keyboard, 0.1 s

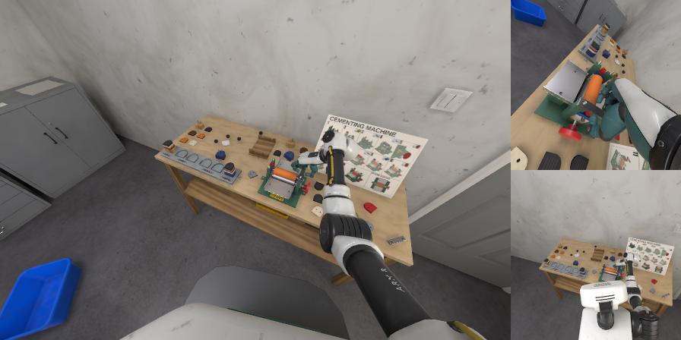R 210 594 498, -4 100 4, -88 -5 47, 15, tips 17 26 107, 18 67 108, 6 44 73, -10 41 63, -22 39 57. Base. Camera 727, 0 75 66, 100 0 0

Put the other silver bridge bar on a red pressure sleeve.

> d1 r15 s1 x1 ring 0 0 1
